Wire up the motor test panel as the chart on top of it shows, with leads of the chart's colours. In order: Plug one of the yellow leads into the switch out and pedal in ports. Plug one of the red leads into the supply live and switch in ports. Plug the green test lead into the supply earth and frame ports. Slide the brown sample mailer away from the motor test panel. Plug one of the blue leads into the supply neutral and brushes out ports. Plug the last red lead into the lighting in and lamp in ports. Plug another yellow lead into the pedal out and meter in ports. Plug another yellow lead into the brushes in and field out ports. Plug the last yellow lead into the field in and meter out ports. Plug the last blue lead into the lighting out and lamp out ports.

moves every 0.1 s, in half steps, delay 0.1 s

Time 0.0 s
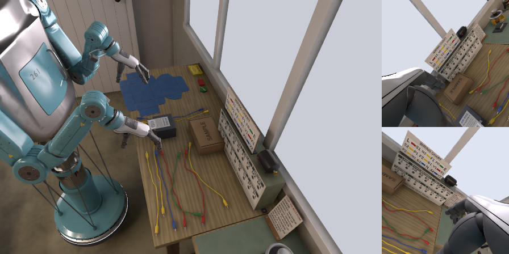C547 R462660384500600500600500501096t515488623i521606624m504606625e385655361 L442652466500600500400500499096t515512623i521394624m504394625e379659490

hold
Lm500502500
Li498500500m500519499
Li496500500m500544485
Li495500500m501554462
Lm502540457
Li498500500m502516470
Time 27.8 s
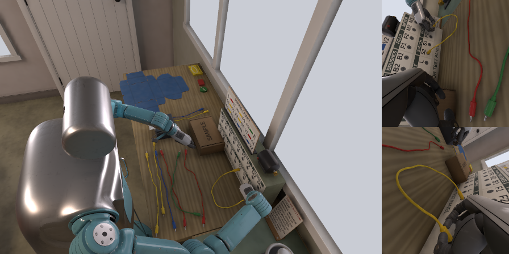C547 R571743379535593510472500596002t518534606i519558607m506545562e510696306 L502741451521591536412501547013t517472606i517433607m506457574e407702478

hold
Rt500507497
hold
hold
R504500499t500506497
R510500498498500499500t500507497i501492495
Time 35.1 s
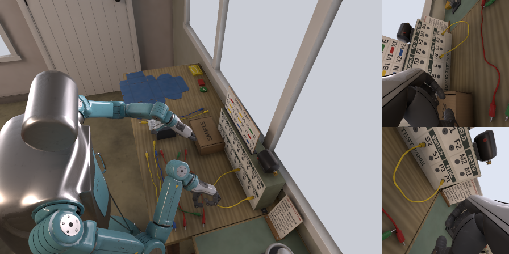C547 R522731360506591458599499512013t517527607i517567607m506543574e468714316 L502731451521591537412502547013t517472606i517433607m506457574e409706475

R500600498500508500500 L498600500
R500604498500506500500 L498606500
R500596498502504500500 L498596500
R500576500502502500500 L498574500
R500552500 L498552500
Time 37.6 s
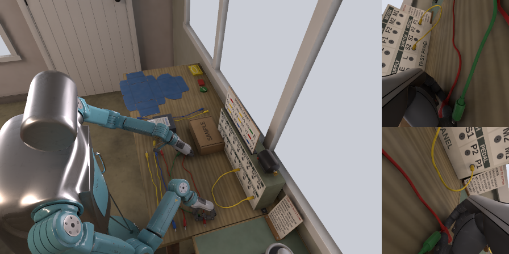C547 R522758360506591458600497507002t517534605i518558607m506543574e460720314 L502758451522590537412502547001t517466605i521443605m507457572e404714469

Rt503514493i503487493m500500497 Lt502485493i500512495m500500497
Rt503515493i503486493m500500497 Lm500500497
Rm500500497 Lm500500497
Rm500500497 Li496511494m500500497
hold
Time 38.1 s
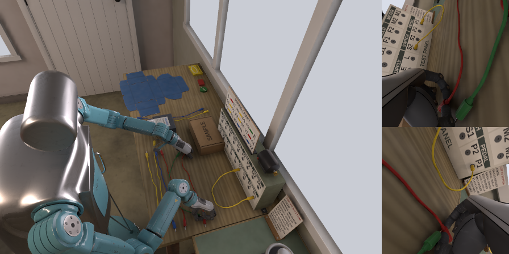C547 R522758360506591458600497508001t517535606i518558607m507543569e460720314 L502758451522591536412503547000t515464605i524444606m507457567e403714469

R498492499t503513493i503487493m500500497 L496500501t505488494i497510495m500500497
R498468499500498500500t502512494i502488494m500500497 L501478504t505488494i500510495
R500454502500486498500t502512494m500500497 L505458497500504500500t505489494i502510495m500499498
R501458506500472500500t501507496i501493496m500500497 L508446483500512498500t503493496i501506497m500499498
R504472507498464500500t501504498i501496498m500501498 L512456472498520499500t502496498i501503499
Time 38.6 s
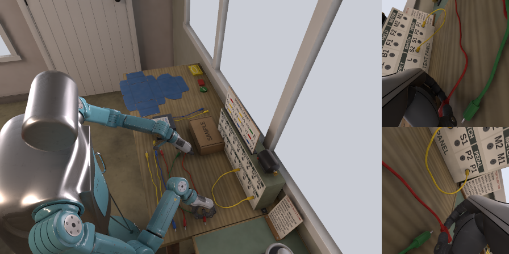C547 R522751360510591459598497518001t517534606i518558607m507543564e461719311 L503751449523591535414502550001t519465606i519443607m507456563e405712471

R506480509500462500500 L518470465495526497500m500499499
R504484509500462500500m500502499 L521482460495528497500t500496498
R504488509500462500500 L520488458495530497500
R504490509500460500500 L520488458493530498500
R504492509500460502500 L521490460493530498500
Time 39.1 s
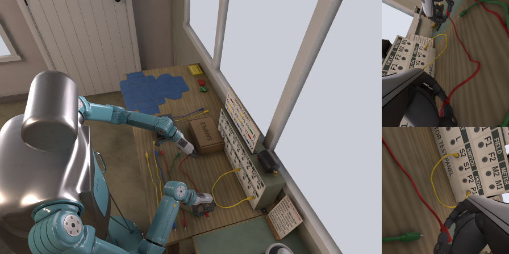C547 R524747363524590464586497551003t518534606i519558607m507546562e463718302 L508746439533591524429507570002t518466606i519442608m507455562e411708473

R504492509500462502500e515482463 L521490460495530497500
R506492509500462500500 L520490458495530497500
R506492507500462500500 L522490457496530499500
R506494507499460502500 L523490459494530500500
R506494509499460502500 L521490460493530498500
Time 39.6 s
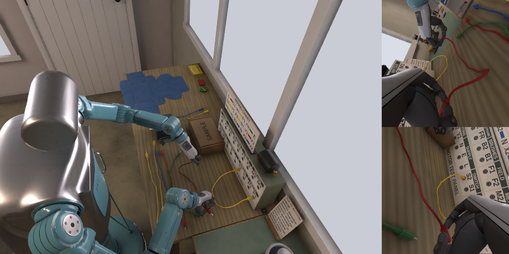C547 R526744366535590475560499580003t518534606i519558607m507546562e467713293 L515742426540591508454512588002t518466606i519442608m507455562e420705471

R506494509500462500500 L521490460495530497500
R504494509500462500500 L521490460495530497500
R506494507500460502500 L521490462495528497500
R508494506500460502500 L516492467496524499500
R508492506500462502500t500504498 L513494476498518499500
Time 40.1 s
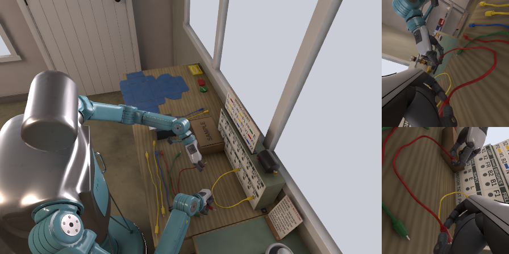C547 R528743368541591487531499595003t518534606i519558607m507546562e472707286 L520740417542591495475517595002t518466606i519442608m507455562e429702465

R506492509500462500500 L507496486498510499500
R506494507500462500500
R506494509500460502500
R508494506500460502500
R508492508500460500500 L500502500
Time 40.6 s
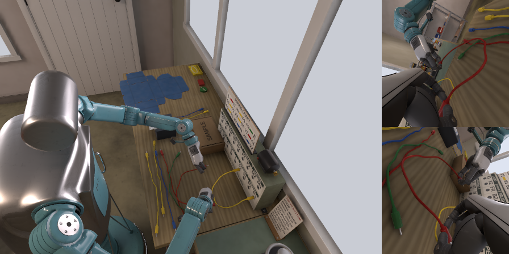C547 R530741371542591504492500600003t518534606i519558607m507546562e477699284 L521739415543590492480518596002t518466606i519442608m507455562e431702464

R506494509498462500500
R504494507500466502500
R503496505500474502500
R503498503500484500500
hold
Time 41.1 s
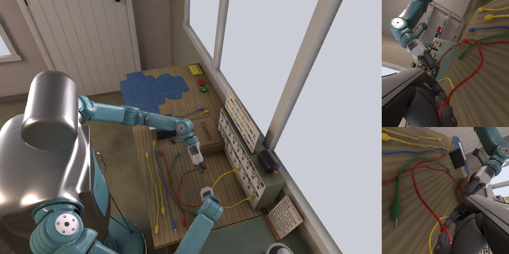C547 R531740373539591513470500595003t518534606i519558607m507546562e481696287 L521740415543590492479518596002t518466606i519442608m507455562e431702464

hold
hold
B507500500
B520500500
B536500500
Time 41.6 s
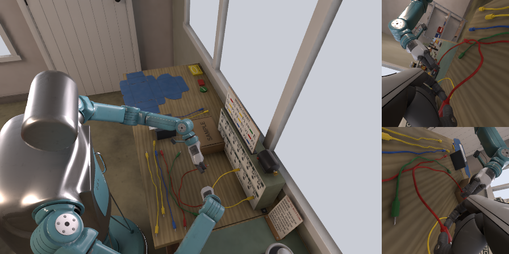C547 R533739374540591513469500595003t518534606i519558607m507546562e484696288 L524739415543590493479518596002t518466606i519442608m507455562e434702465

L506504500500502502500 B546500499
L504502501t500497499i500504498 B549500499
B543500500
B529500500
Lt500495498i501505497 B512500500
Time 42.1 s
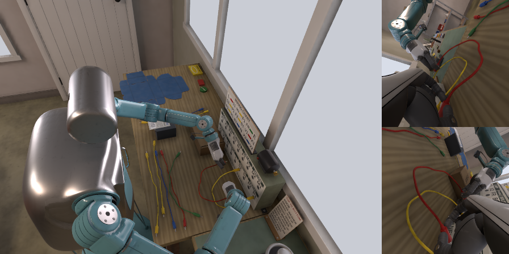C547 R557740381539591513469500595003t518534606i519558607m507546562e506696294 L548740422542591492480517596003t518466606i518442607m507455562e457702471

hold
R496496499
hold
hold
hold
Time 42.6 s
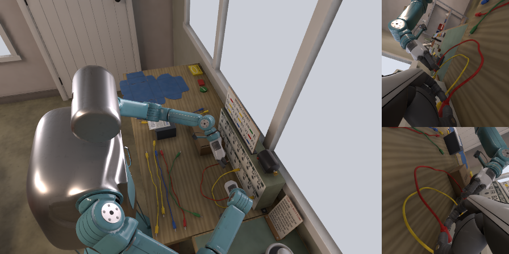C547 R556740380539591513469500595003t518534606i519558607m507546562e506696294 L546740422542590492480517596002t517466606i519443607m507455562e457702471

hold
R500502500 L507510502
R498504500 L516520506
R498504500 L523520509
L525512508
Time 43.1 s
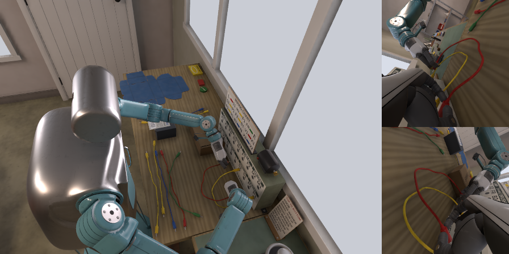C547 R556740380540591513469500595003t518534606i519558607m507546562e506696294 L549743423542590492480517596002t517466606i519443607m507455562e459702469

L516506504
hold
L500500500
hold
L502500500
L504500501500502500500
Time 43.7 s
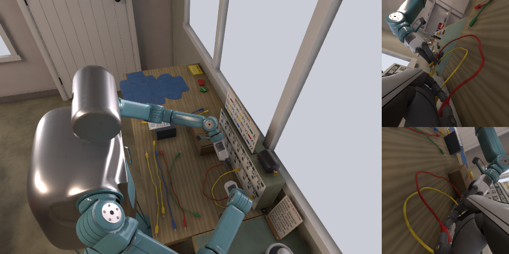C547 R556740380540591513469500595003t518534606i519558607m507546562e506696294 L552743424542590492480517597002t517466606i519443607m507455562e461701468

L509498502500504500500
L511498503502504500500
L511498503502504500500
L511500501
L511500501
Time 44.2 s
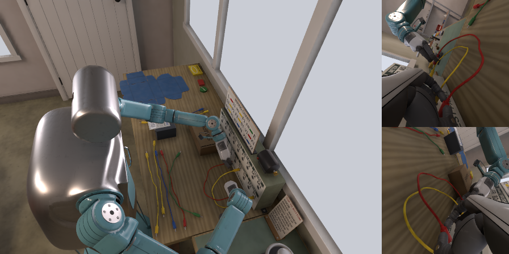C547 R556740380540591513469500595003t518534606i519558607m507546562e506696294 L554743424542590492484517597002t517466606i519443607m507455562e464699466

L511500503
L512500505
L511500503
L511498503t501493497i501506498
L509498502t501492497
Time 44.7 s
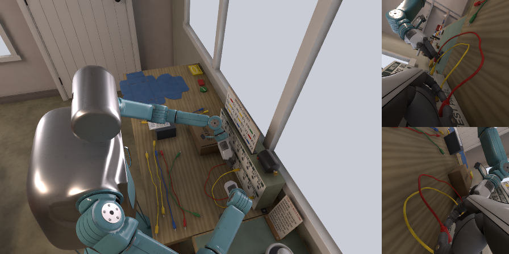C547 R556740380540591513469500595003t518534606i519558607m507546562e506696294 L556743425542590492484517597002t518466606i519443607m507455562e466698464

Lt500491496i501508497
L500500500t500490495i502509496
hold
Li502509495
hold
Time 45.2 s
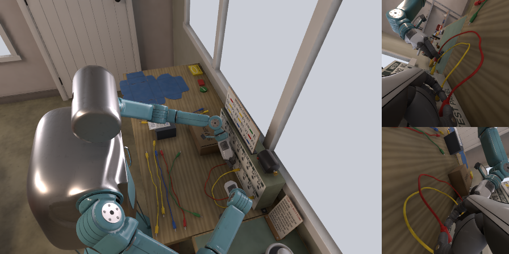C547 R556740380540591513469500595003t518534606i519558607m507546562e506696294 L556743425542590492483517597002t518465606i520443607m507455562e466698464

hold
L500500500
L502500501t501485492i502513492
L505500505499502502500t502482489i503516490
L510500506497502503500t502481489
L515500509i504517489
L517498510
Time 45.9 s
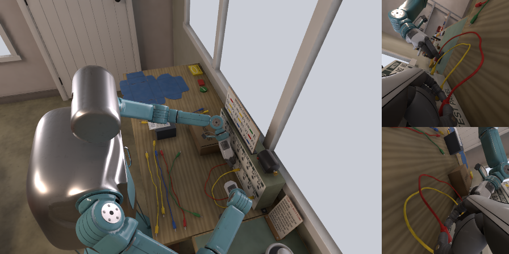C547 R556740380540591513469500595003t518534606i519558607m507546562e506696294 L557744425540591490484518597000t519464605i519443607m507455562e467697462

L519496510
L517498512
L518498514
L518498516501498498500
hold
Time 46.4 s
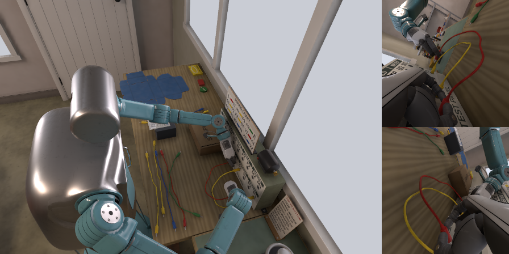C547 R555740380540591513469500595003t518534606i519558607m507546562e506696294 L558744426540591490485518597000t521463605i518442607m507455562e469696461

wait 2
L513498511500498500500t500491496i502510495
L510498508t500499500i500502500
L508500506500500500500t500501500i500499500
L503502503t499502500
L498500499499500502500t499503501i500499499
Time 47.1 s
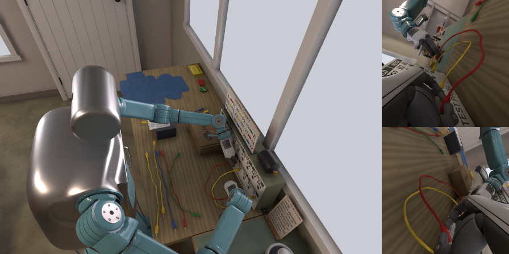C547 R556740380540591513469500595003t518534606i519558607m507546562e506696294 L559743426541591489485518597002t521464605i518440608m507455562e469696461

L491494498t499503501i500499499
L484478500t498508501i499493500m500501504
R499500502 L474460502t498506500i499493500m500501506
R498500517502500501500 L463440501500494502500t498504500i499496500m500500506
R497502536504500501500 L456424499502486501500i500499500m500500506
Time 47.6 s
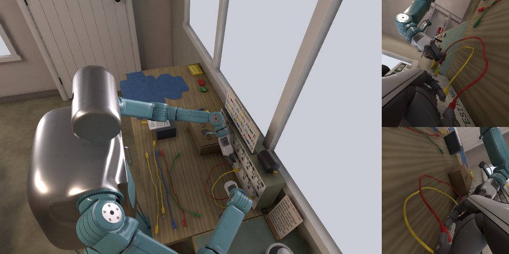C547 R556740382539591514469499595003t518534606i519558607m507546562e506697295 L554735426540591490483518597013t519472606i517433607m507456568e464697468

R496502557507500502500 L457420492503476503500t499500501m500500505
R496504567509500502500 L460424487503468505500m500501504
R501506570509500502500 L465428484505466505500
R510508564507500502500 L467428484505464505500
R519510543 L467428484503464505500
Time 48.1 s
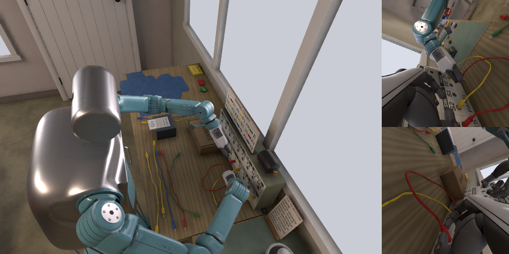C547 R556742398537591520469492595003t518534606i519558607m507546562e508699308 L543715424538592506457512589013t518472607i517433607m507457574e458694478

R524512521502500500500 L466430486503464505500m500500501
R518506508 L463436485505464505500
L462440481505464505500
L457454478505464505500
L450472473505464505500
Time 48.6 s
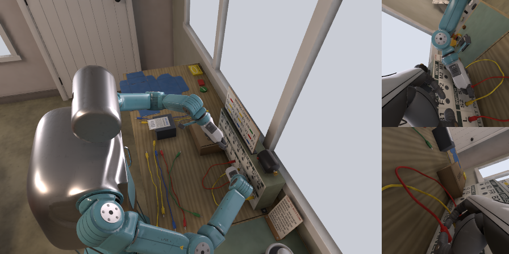C547 R559743401537591520469491595003t517534606i519558607m507546562e508698313 L533699420530593521430506571012t518472607i517433607m507457574e463689477

L448500472505464505500
L450524473505466505500
L460534481503472505500
L474532488503480503500
L486520493502490501500
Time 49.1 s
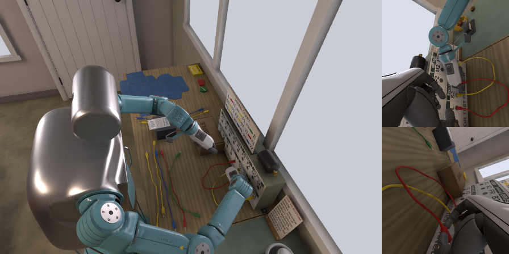C547 R559743401537591520469491595003t517534606i519558607m507546562e508699313 L521704414519593532413501549012t518472607i518433607m507457574e466692471

hold
hold
hold
R502500500500498500500
R504498501500496498500
R509498502501496498500
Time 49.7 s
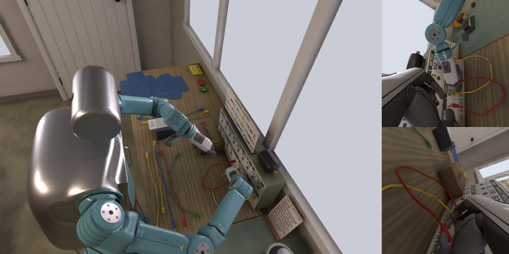C547 R559743401537591521468491594003t517534606i519558607m507546562e508698313 L521705414519593532412501548012t518472607i518433607m507457574e466693470

R509500504
R509500504
R509498504
R511500501
R511500501
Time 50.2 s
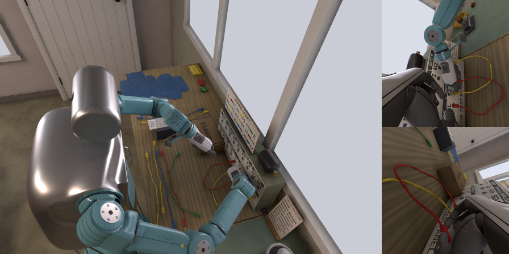C547 R562743402538590522467491594003t517534606i519558607m507546562e509698316 L521705414519593532412501548012t518472607i518433607m507457574e466693470

R511500503
R511498503
hold
R504500501t499505497i501495498
Rt499506497
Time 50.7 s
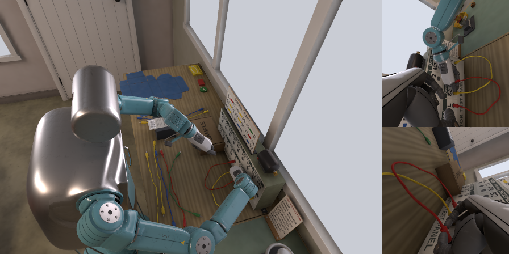C547 R564743403538590522467491594003t518534606i519558607m507546562e510697317 L521705414519593532412501548012t518472607i518433607m507457574e466693470

Rt499507497i501493497
Rt500508496i501492496
Rt501513493i502488493m500499501
R506500499t501517490i503484490
R512500499
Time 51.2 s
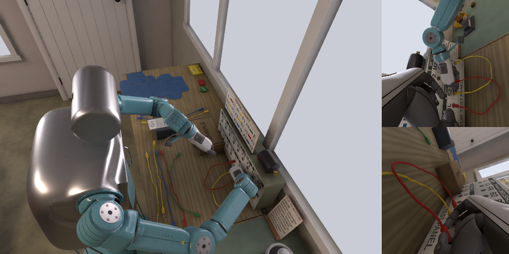C547 R564743403538590522467491594002t517534606i519558607m507545563e510697318 L521705414519593532412501548012t518472607i518433607m507457574e466693470

R515500500t502519489i504483489
R516500500m500500499
R518500499
R518498499
R519498495500500498500
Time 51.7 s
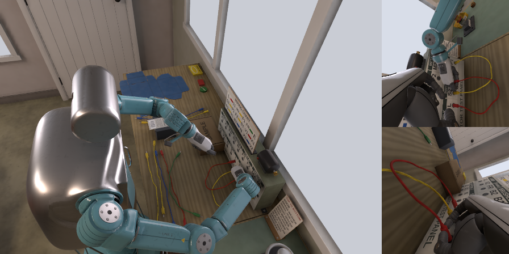C547 R565743403537590522467491594001t519536606i518558607m507545563e510696320 L520704414519593532412501548012t518472607i517433607m507457574e466693470

R521498495
hold
hold
R516498496t500513493i503486492 L501516510500496502500
R512500497500502500500t500504498i501495498 L497532521500492500500
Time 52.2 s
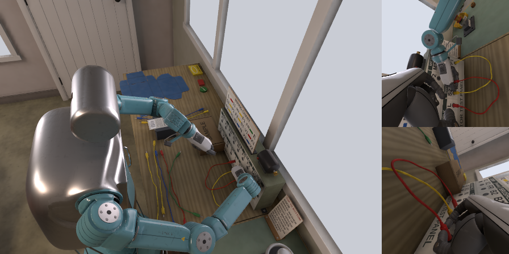C547 R566743403537590522466491593000t520536605i518558608m507545562e510696320 L520705414519593532412501548012t518472607i518433607m507457574e465693470

R508500498t500499500i500501500 L492550535502488500500
R503500497500500500500t500498500 L490562542504486499500
R498498499t499497501i499501500 L489568546504484499500e453522533
R489490497t500497502i500502500 L485568547501482498500
R480472493t500498500 L486566549501482498500
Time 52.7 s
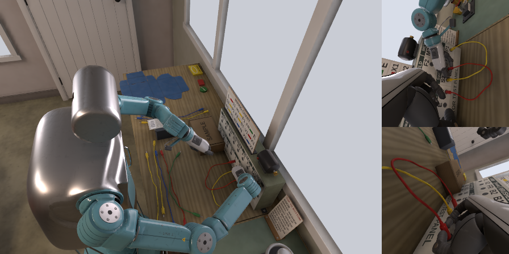C547 R566742403537590522466491594004t520534606i518561608m507545562e510696319 L518719425515592536407500537012t518472607i518433607m507457574e454699477

R471458483i500502499m500500501 L485568547504484499500
R457458461498510500500t499499500i500501500m500499505 L487566547504484499500
R444470440496520501500t498499501m500499506 L488562542502486500500
R437490423496528501500t498499501m500500506 L490548533502488500500
R439508414496534501500m500500506 L492534525502492500500
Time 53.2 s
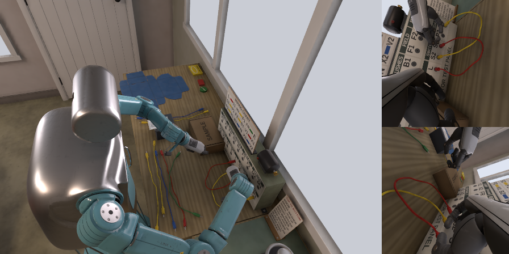C547 R555734393539590516475493597006t519532606i518563608m507544568e507697299 L514736437510591540403501523012t518472607i517433607m507457574e442704482

R440516410496536501500t499499500m500500505 L497518513501496498500
R441516412496536501500
R443516411496538501500m500500502
R445516415496536501500 L500500500
R453514429496530501500
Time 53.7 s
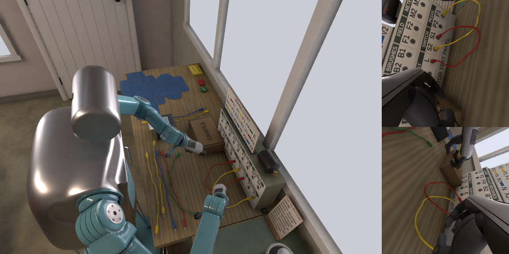C547 R540738368542591500508497600007t518531606i518563608m507543574e492700276 L513740439510591541402502521012t518472607i518433607m507457574e440704482

R466510449498522500500
R483506473498512500500
hold
hold
hold
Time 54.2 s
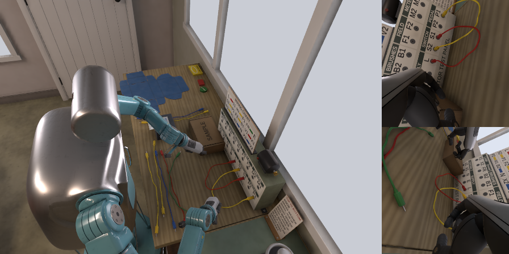C547 R534739359541591492522498598007t518531606i518563608m507543574e487699271 L513740439510591541402502521012t518472607i518433607m507457574e440704482

R500500500 B499501500
B492506500
B480514501
B468522502
B463526502
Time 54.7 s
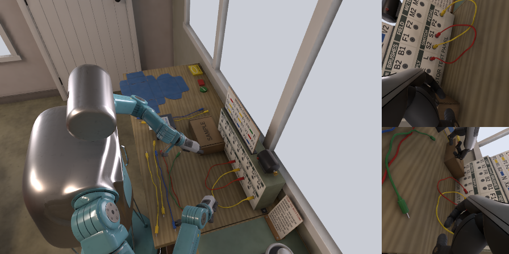C547 R523739363541591493521498598007t518531606i518563608m507543574e478699274 L501740443510591541402501520012t518472607i518433607m507457574e431704485

B466523501
B476516500
hold
hold
hold
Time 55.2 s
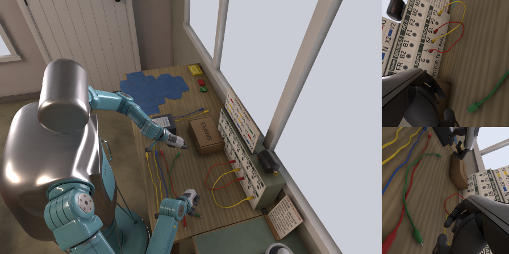C547 R513739366541591493521498598007t518531606i518563608m507543574e466699278 L491740447510591541402502520012t518472607i518433607m507457574e419704489

hold
hold
hold
hold
hold
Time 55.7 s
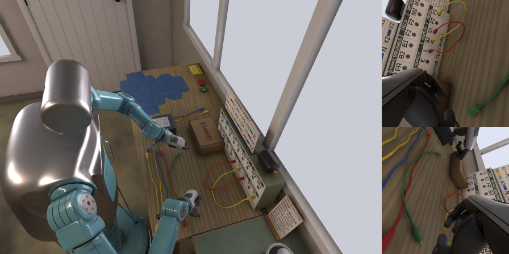C547 R514740366541591493521498598007t518531606i518563608m507543574e467699278 L492740446510591541402502520012t518472607i518433607m507457574e419704489

R500502500 L500502500
R500512500500506500500t500496500i499504500 L498512500500508500500
R500526500500514500500 L496524501500516500500
R500540502500522500500 L492536502500524500500
R500552502500524500500 L492546502500528500500
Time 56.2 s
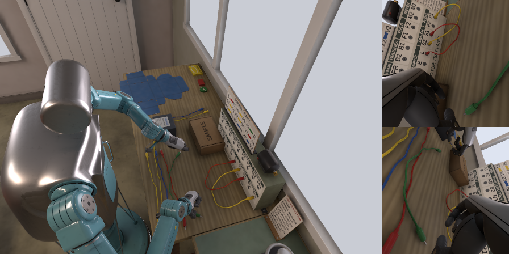C547 R514744366540591489530498595013t518528606i517567608m507543574e465703280 L491744447514591540405501530012t518472607i518433607m507457574e416704492

R500558502500522498500 L492556502500526500500
R500558500500516498500 L494560501500522500500
R500548500 L496550501
R500534500500502500500 L498536500
R500518500 L500520498
